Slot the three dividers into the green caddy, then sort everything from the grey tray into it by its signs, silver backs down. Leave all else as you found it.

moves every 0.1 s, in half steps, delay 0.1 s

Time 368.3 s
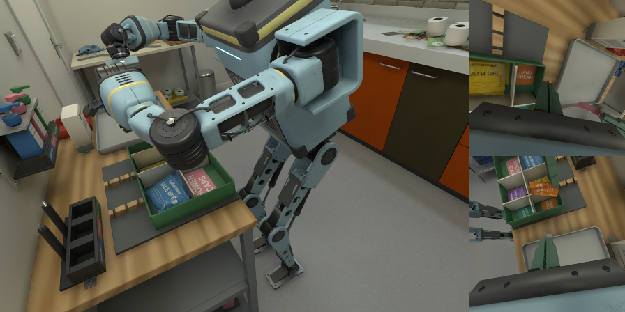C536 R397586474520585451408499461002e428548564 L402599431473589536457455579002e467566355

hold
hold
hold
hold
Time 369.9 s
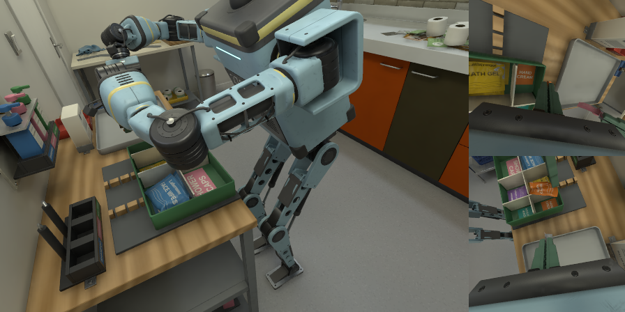C536 R397586474520585451408499461002e428548564 L402599431473589536457455579002e467566355

hold
hold
hold
hold
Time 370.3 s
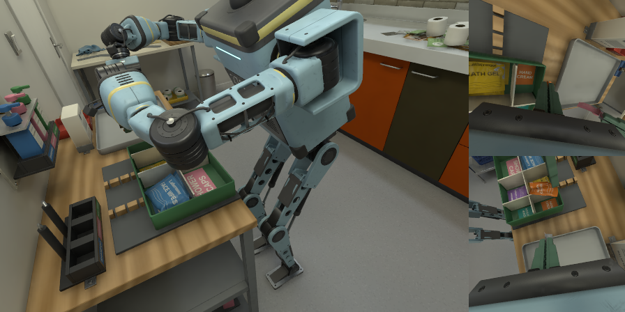C536 R397586474520585451408499461002e428548564 L402599431473589536457455579002e467566355

hold
hold
hold
hold
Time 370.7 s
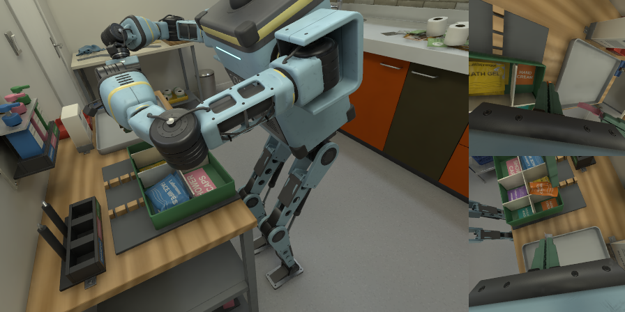C536 R397586474520585451408499461002e428548564 L402599431473589536457455579002e467566355

hold
hold
hold
hold
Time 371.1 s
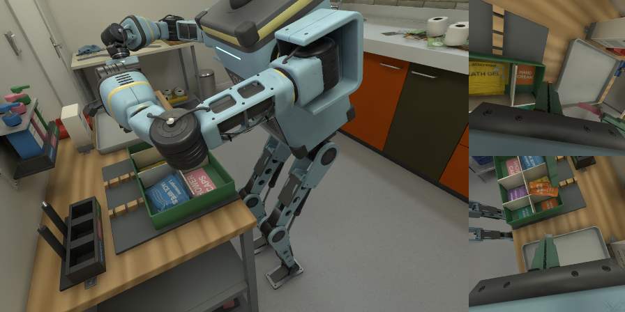C536 R397586474520585451408499461002e428548564 L402599430473589536457455579002e467566355

hold
hold
hold
hold
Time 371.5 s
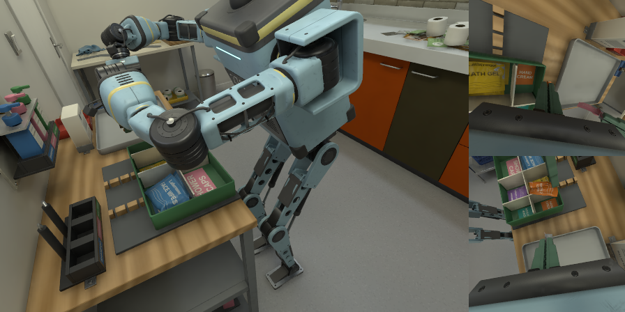C536 R397586474520585451408499461002e428548564 L402599430473589536457455579002e467566355

hold
hold
hold
hold
